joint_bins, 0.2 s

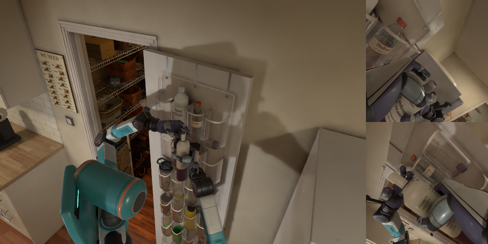R joints 71 12 -49 112 83 -39 92, 342 218 1677, -61 79 3, 79 61 0, 45, tips 15 16 121, 20 86 123, 4 66 123, -13 72 120, -28 92 103. L joints 133 94 -86 130 113 -37 98, 352 209 1771, 20 -98 0, -98 -20 0, 41, tips 15 -19 122, 24 -76 123, 6 -75 123, -8 -32 78, -19 -33 70. Torso joints 750. Camera 88 -592 2395, 26 79 -55, 95 -30 2

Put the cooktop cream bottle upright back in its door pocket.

128 128 128 129 127 128 129 82 128 128 128 128 128 128 128 128 128 128 128 128 128 130 128 127 126 129 131 122 130 136 97 128 128 128 128 131 128 128 130 128 128 128 128 128 128 128 128
